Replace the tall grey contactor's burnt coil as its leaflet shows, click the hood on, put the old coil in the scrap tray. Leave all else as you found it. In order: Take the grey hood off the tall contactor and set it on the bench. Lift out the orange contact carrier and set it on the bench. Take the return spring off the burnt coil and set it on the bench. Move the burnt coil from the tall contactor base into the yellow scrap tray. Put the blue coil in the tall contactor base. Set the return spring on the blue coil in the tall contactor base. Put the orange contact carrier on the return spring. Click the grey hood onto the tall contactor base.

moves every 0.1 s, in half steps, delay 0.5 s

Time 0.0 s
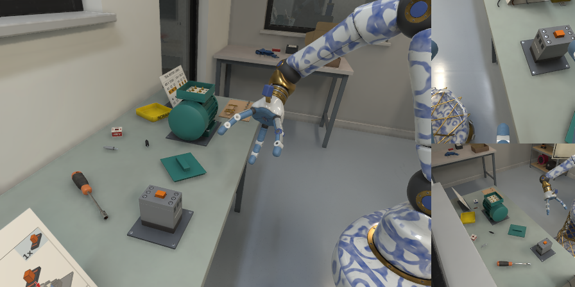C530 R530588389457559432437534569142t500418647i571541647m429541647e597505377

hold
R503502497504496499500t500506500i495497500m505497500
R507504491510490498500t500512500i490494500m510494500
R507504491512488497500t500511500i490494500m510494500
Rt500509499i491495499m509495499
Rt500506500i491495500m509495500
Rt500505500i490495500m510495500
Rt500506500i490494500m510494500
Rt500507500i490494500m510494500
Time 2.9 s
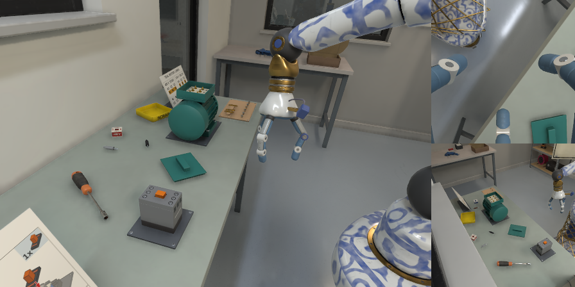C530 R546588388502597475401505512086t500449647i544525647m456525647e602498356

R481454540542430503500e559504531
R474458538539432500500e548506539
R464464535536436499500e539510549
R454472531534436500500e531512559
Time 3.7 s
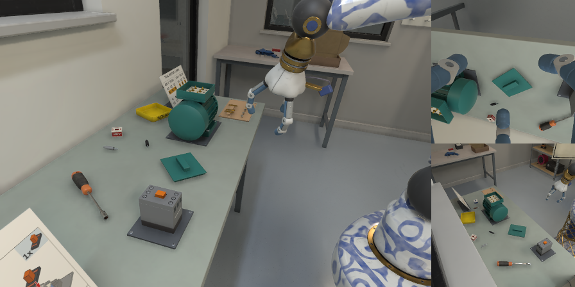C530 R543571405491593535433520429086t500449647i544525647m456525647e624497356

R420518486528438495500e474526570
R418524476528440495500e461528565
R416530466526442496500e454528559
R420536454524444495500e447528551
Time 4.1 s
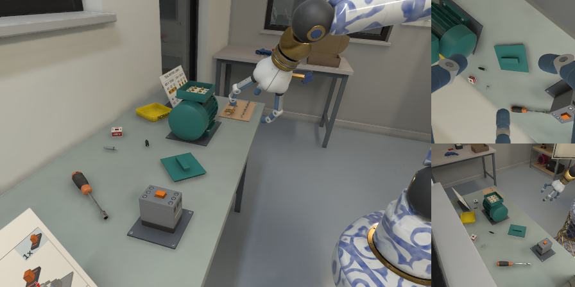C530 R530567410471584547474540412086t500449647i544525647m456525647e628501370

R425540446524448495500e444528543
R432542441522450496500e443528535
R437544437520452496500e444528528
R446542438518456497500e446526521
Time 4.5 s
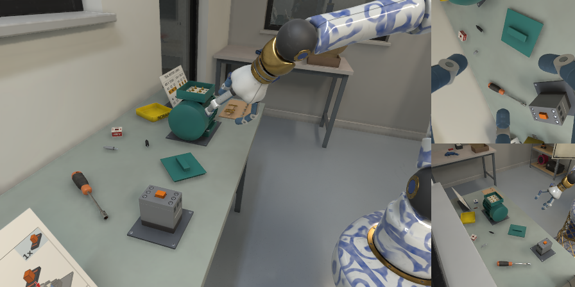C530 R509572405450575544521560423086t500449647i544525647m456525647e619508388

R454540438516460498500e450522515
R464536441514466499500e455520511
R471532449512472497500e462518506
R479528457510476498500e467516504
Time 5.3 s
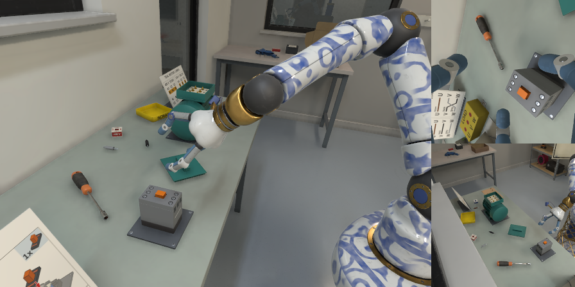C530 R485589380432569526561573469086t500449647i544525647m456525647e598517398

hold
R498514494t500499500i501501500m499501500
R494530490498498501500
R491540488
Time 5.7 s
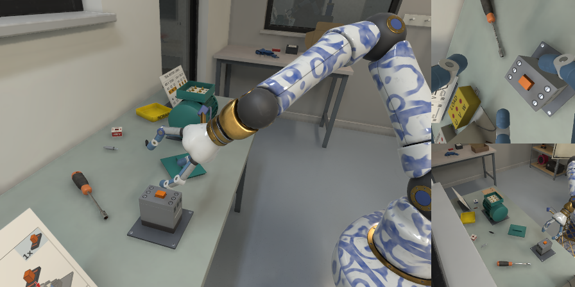C530 R482593373430568521566573481086t500449647i544525647m456525647e592520399

R495546491500498500500
R493548494
R490548497
R488546503
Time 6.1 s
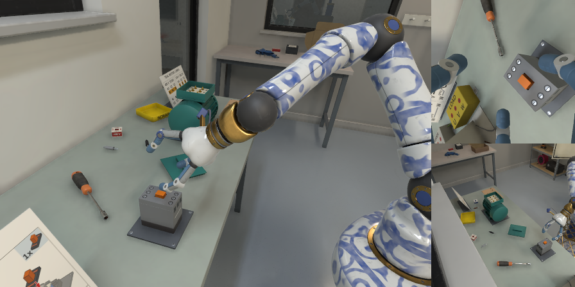C530 R481595372430568520565573481087t500449647i544526647m456526647e590520399

R484546504
R484546504
R485544506
R487536505
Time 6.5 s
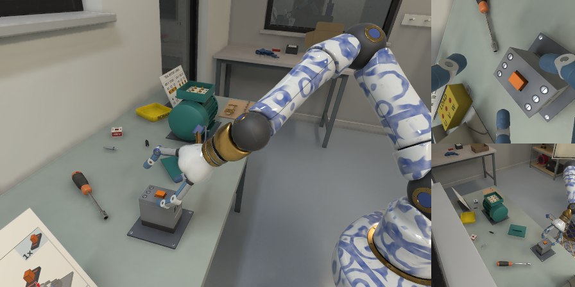C530 R480605371429568519566573482088t500448647i545526647m455526647e584525401

R491528504t500503500i498498500m502498500
R496516500t500505500i496497500m504497500
R498506501
Rt500505500i496498500m504498500
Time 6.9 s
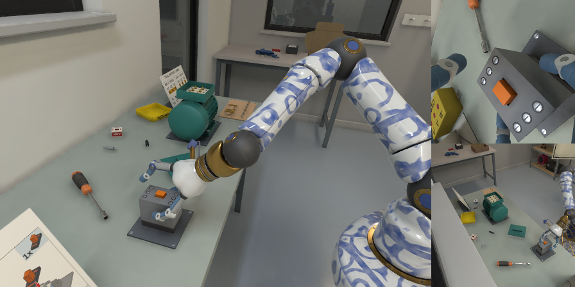C530 R476615371429568519566573482088t500448647i545526647m455526647e578533403

Rt500505500i495498500m505498500
R500500500t500505500i496498500m504498500
Rt500501500i496498500m504498500
Ri496497500m504497500
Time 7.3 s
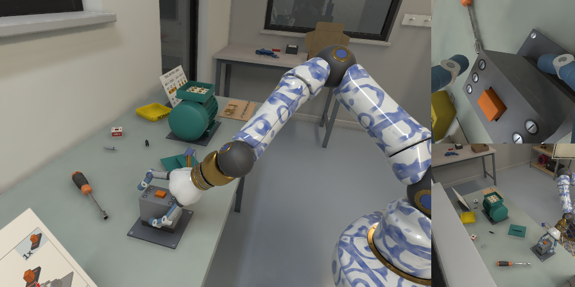C530 R475620372429568519566573482082t500451647i543524647m457524647e574538405

Ri496497500m504497500
Ri496497500m504497500
Ri495498500m500501500
Ri495498500m500501500
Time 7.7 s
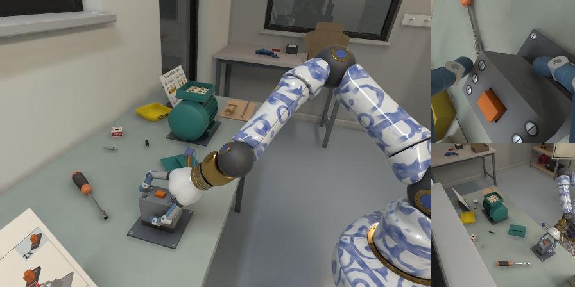C530 R474620372429568519566573482072t500455647i538522647m462522647e574538405

Ri499500500m502499500
Rt500512498i487493496m516491496
Rt500523494i475486489m528484489
Rt500530490i466481482m536480482
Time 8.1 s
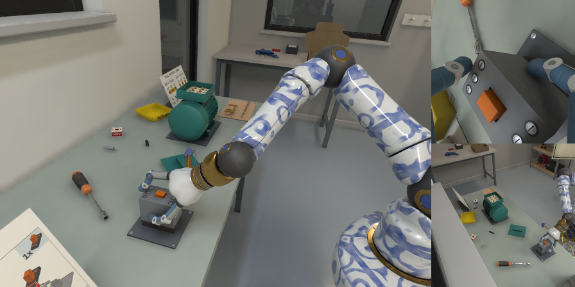C530 R475620372429568519566573482067t500455647i533519647m464521647e574538405

Ri467482483m535481483
Rt500528491
R502494499i468483484
R502488499
R502480499
R502474499
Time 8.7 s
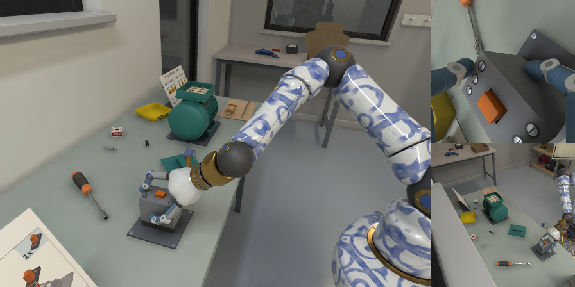C530 R474620372429568519566573482061t500458646i531517646m466519646e574538405

R504466499
R502472499
R500472500
R502472499
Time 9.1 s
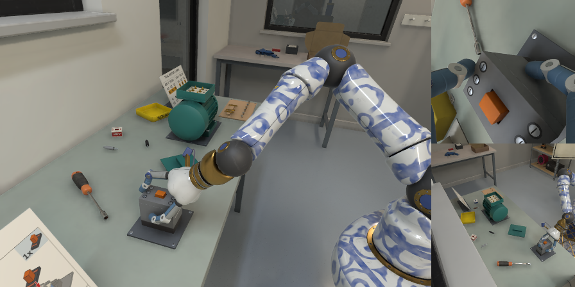C530 R474620372430569519566573482061t500460646i531518646m466520646e574537405

R502484499
R500494500
hold
hold
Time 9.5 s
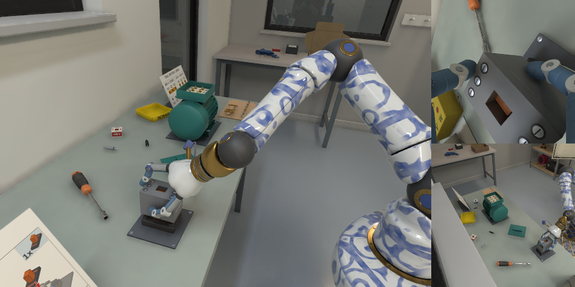C530 R474614372429568519566573482061t500461646i531519646m466521646e576534403

R500478500
R498454501e517480493
R497434503e525470488
R494430511
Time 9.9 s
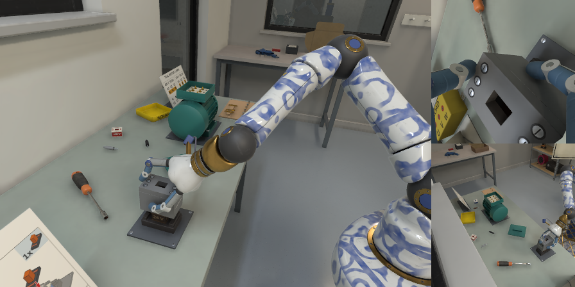C530 R474611372429568519566573482061t500461646i531519646m466521646e578531402

R481448544499500498500
R465476580
R455502599499500498500
R457520598
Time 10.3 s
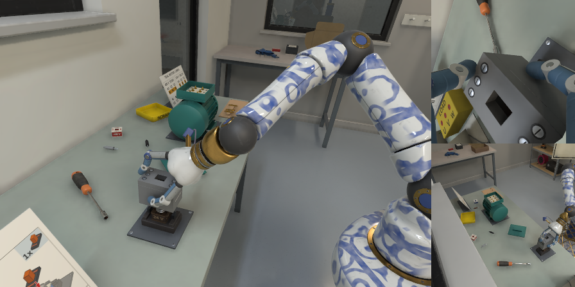C530 R474603372429568519566573482061t500461646i531519646m466521646e581527401

R460540591499500498500
R464558583
R470578565
R480594547502500499500
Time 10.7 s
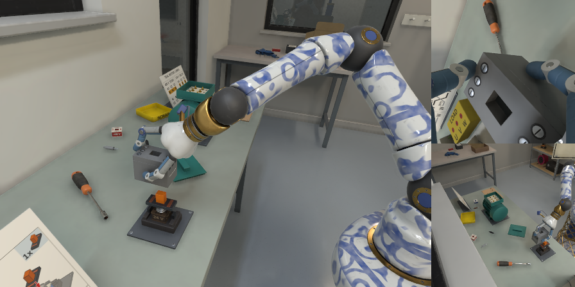C530 R468596384430569519566572481061t500461646i531519646m466521646e584526402

R490590523501500497500
R497576508
R500552500
R500528500
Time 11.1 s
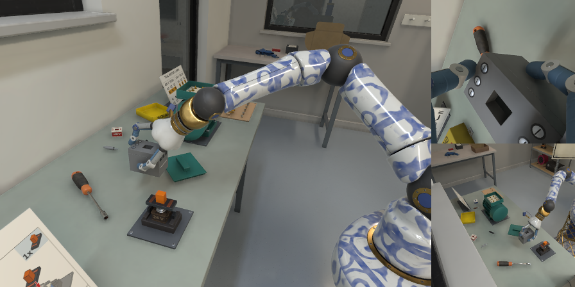C530 R459607403431570518568571481061t500461646i531519646m466521646e580537408

R500510500
hold
hold
hold
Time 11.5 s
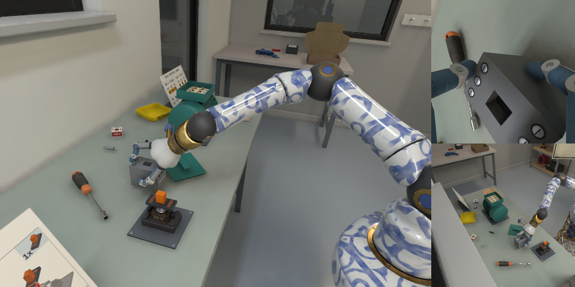C530 R457625408432571518568571481061t500461646i531519646m466521646e574549412

Rt500513497i482490494m518489494
R499500498t500501500i499500500m500500501
Rt500499500i501500500m499500500
Rt500499500i501501500m499501500
Rt500499500i501501500m499501500
Rt500498500i501501500m498501500
Rt500492500i510506500m493504500
R500498500t500492500
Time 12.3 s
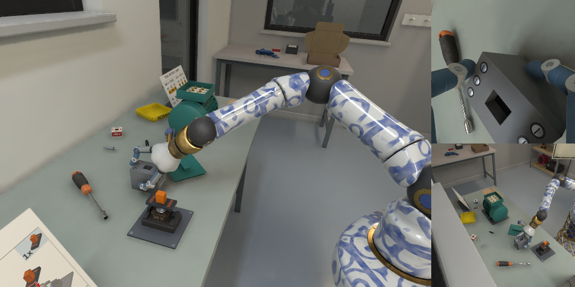C530 R457626408432571518568571481063t500459646i532519646m466521646e574551412

R500482500t500495501i507504500m495502500
R500462500t500499501
R500444500
R501434497t500503500i498498500m502498500
R507428491t500508500i493496500m507496500
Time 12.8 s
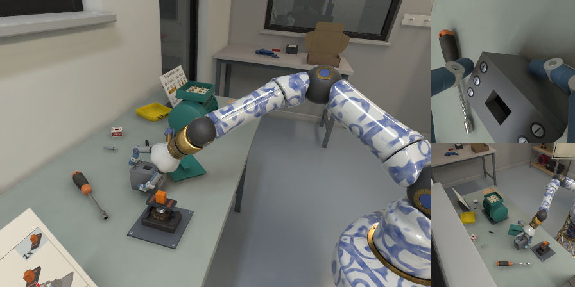C530 R457627408432571518568571481075t500453646i538522647m461523647e574551412

R514428480501500502500t500512500i490494500m510494500
R530442456501500504500t500512500i490494500m511494500
R547462432501500504500t500512500i489494500m511494500e535452486
R555476421501500504500t500512500i489494500m511494500
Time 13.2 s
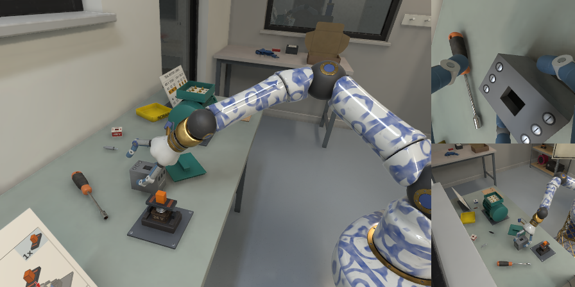C530 R457619408432571518568571481083t500450647i542525647m458525647e575547411

R557488415500500504500t500505499i495497499m505497499
R559496415500500504500t500513496i484491494m516491494
R559502415501500504500t500503500i497498500m502499500
R556506418501500504500t500508498i491495497m508495497
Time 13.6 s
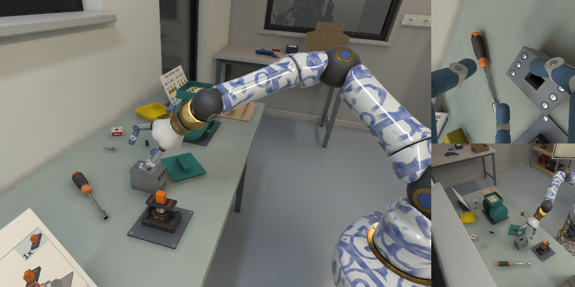C530 R460605403431570519567572482062t500461647i534520647m466519647e580537408

R551512422500500504500t500497502i504503503m496503503e501490491
R538520442i504502502e492504501
R522524468
R509516486500498500500
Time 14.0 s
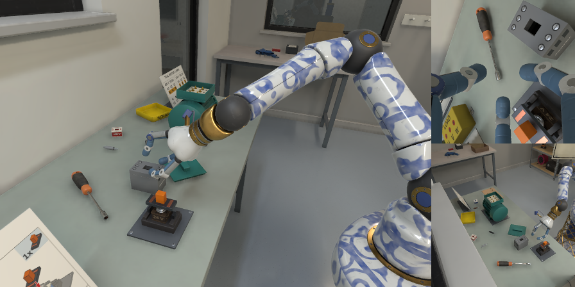C530 R473601385428567520564574482038t500472646i523513645m477513645e587528404

Rm499500500
R502500499500500500500
R500500500
R498502501t500503500i497499500m503498500
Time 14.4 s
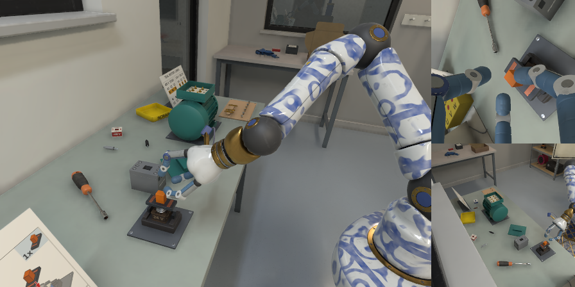C530 R484604370426564521562576482032t500475646i520512646m479512646e587525402

R493510503t500503499i497498499m503498499
R487520505t500507498i492495497m508495497
R481526507t500501500i499499500m501499500
R478528509t500504499i495497498m505497498
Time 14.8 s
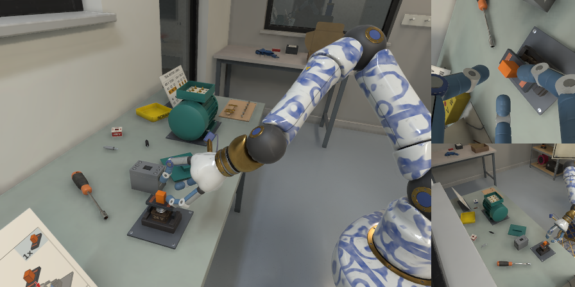C530 R485606368426564520562577483036t500474647i523513647m477513647e586526403

R479524506t500499501i501501501m498501501
R484516504t500502499i497499499m503499499
R492508501t500500501i501501502m499501502
Rt500503500i498499501m502499501
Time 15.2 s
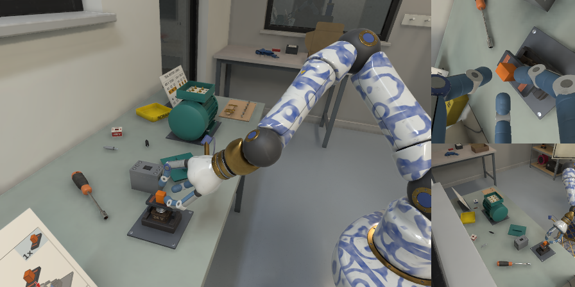C530 R483609369426564520562577483026t500479645i518510645m482510645e584528403

R501502502t500503501
Rt500504500i496498500m504498500
R500500500t500499500i496498500m504498500
Ri496498500m501499500
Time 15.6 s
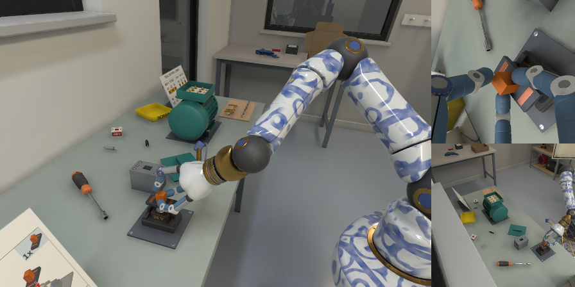C530 R479613370426564520562577483023t500480646i517510645m483510645e579533405

Rt500504499i497498499m503498499
Rt500509496i492495495m508495495
Rt500513495i488493493m513493493
Rt500509496i491495494m510494494
R500498500t500508497i491495495
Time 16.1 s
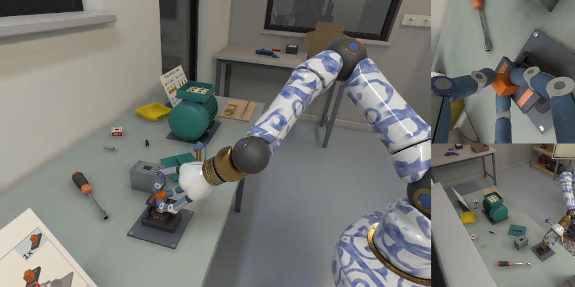C530 R479613370426564520562577483020t500481647i515509647m485509647e579533405

R500484496
R499472487
R498476456
R494492425t500509496i490494494m511494494
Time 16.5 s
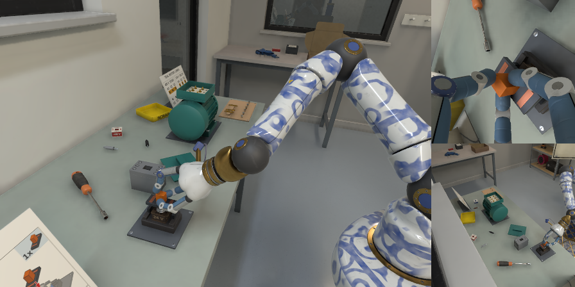C530 R479613370426564520562577483016t500483646i513508646m486508646e579533405

R494514412t500510496i488493494m512493494
R493532417t500511495i487492492m514492492
R495556431
R496572452
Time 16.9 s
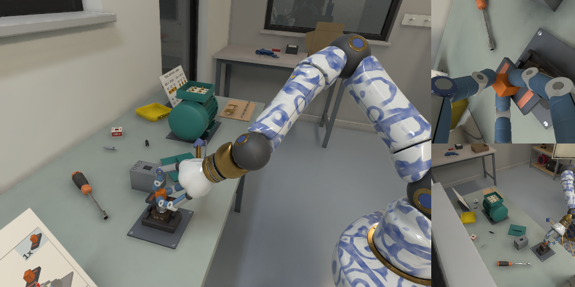C530 R479610368426564520562577483016t500483646i513508646m486508646e580531403

R499568475
R501552491
R501534497
R500518500
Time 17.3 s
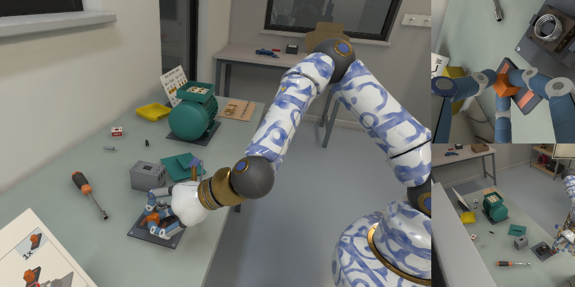C530 R478614350426564520562577483016t500484646i513508646m486508646e568533396

R500508500
hold
R500502500
hold
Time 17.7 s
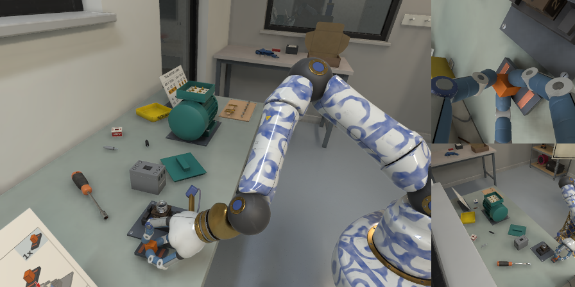C530 R478628345426564520562577483016t500484646i513508646m486508646e558543393

Rt500509496i490495495m510495495
Rt500503499i497498499m504498499
R500500500t500499500i501500500m499500500
Rt500499500i501501500m499501500
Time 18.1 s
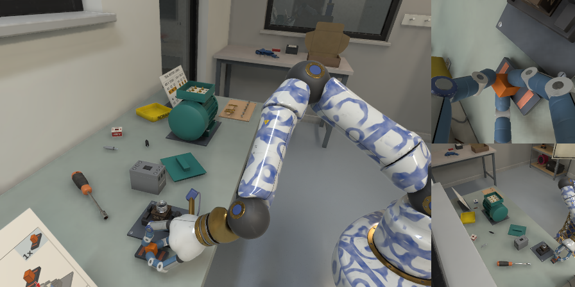C530 R478629345426564520562577483016t500483646i513507645m486507645e557545393

Rt500499500i501501500m499501500
Rt500499500i501501500m499501500
hold
Rt500499499
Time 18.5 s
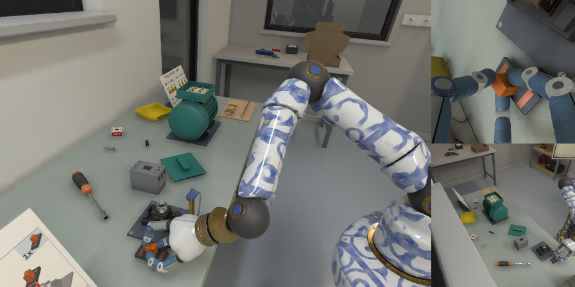C530 R478629345426564520562577483017t500482646i514507646m486507646e557545393

R500496500i501501500m499501500
R500482500t500496500i505503500m496503500
R501466502499500498500i505503500m495503500
R501456504498500494500t500496501i504503501e522470502
R498450507497500486500i503502501m497502501e529464502
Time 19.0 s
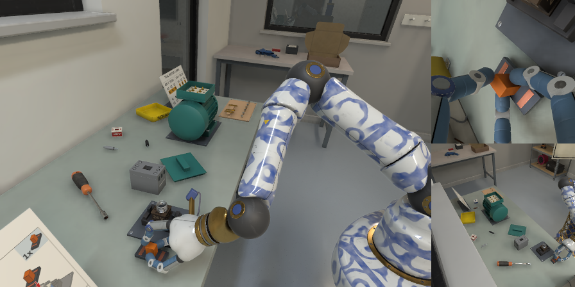C530 R478629345426564520562577483021t500480647i516508646m484508646e557544393

R497454520494500472500e536460503
R498460533489500461500e536468510
R498470544486500458500
R498482550486500458500
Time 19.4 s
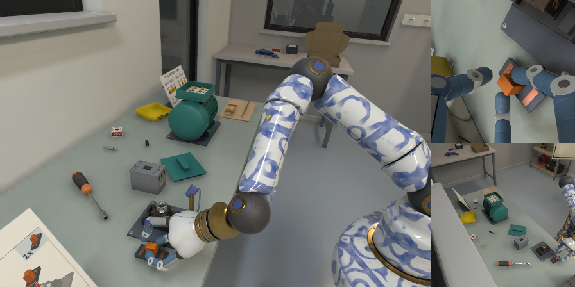C530 R478625345426565520562576483028t500477646i519510646m481510646e559542393

R500490554487500456500
R500494554487500456500
R499500552487500456500
R499502552487498456500
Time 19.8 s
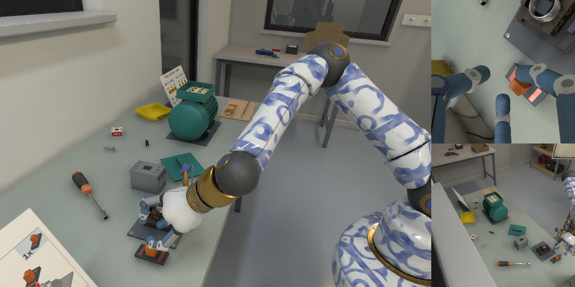C530 R478616349440578517575563480033t500475647i521512647m479512647e566534394

R499506546488498459500
R499510537491500467500
R500508522496500480500
hold
